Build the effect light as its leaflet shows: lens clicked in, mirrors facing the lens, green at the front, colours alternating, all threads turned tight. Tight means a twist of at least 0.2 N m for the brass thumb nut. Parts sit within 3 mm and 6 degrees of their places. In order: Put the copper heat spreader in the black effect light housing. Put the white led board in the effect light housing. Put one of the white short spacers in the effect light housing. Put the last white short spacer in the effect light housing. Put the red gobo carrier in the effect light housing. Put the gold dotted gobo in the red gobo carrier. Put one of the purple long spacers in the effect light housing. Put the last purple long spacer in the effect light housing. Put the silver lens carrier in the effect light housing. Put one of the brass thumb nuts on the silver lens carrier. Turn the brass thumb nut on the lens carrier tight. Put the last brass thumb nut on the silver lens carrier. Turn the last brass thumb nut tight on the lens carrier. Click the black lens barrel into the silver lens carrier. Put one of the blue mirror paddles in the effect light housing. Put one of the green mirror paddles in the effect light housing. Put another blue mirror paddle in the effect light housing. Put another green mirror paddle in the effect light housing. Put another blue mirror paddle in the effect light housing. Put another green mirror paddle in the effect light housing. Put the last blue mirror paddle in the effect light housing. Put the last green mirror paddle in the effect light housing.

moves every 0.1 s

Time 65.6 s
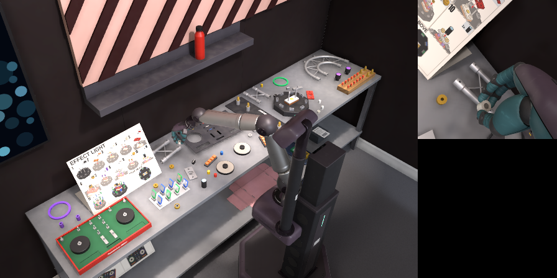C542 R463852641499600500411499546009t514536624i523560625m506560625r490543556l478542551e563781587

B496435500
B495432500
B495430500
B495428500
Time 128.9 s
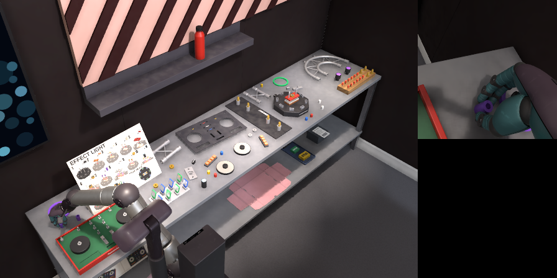C542 R322891536499600500403499523012t515533625i524559626m506560626r490540566l479539560e420796499

Rt500504498i499497499m500498498r500500499l500500499
Rt501510496i499495498m500495497r500500497l500500498
R501497500t501514495i499494497m500494497l501500497
R501487500t501513496i499494498r500500497
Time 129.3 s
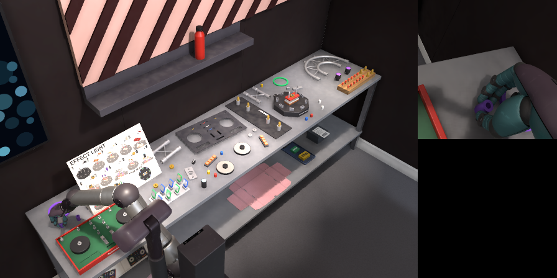C542 R322891536499600500403499523009t516534623i524558625m506559625r490540564l479539558e420796499

R503475500r500500497l501500497
R511460499500501500500r500500497
R522449499500503500500i499493498r500500497l500500497
R535440498500504500500t500511497r500500497
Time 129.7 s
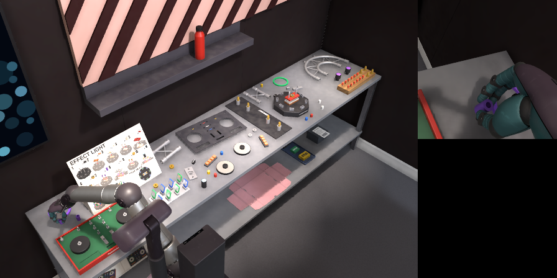C542 R324881535499600500403499523009t516535623i524558625m506559625r490540561l479539555e424791496

R544436499500506500500
R549438498500506500500r500501497l500501498
R548442498500507500500
R542454498
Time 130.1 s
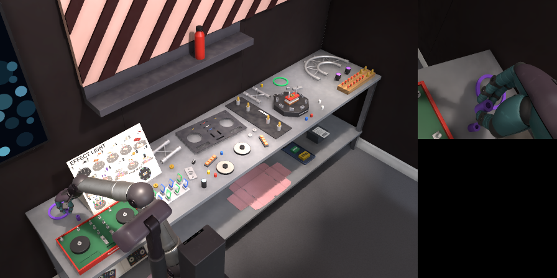C542 R338862535498600501405498530009t515534624i524558625m506559625r491540557l479540552e439782487

R534466499500505499500
R522480499r499501499l500501499
R512489499
hold
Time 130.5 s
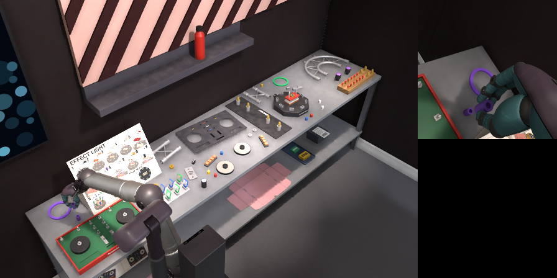C542 R346853535499600501406499534009t515534624i524558625m506559625r490541556l478541551e446778482

Rr500502499l500501500
hold
hold
hold
B500499500
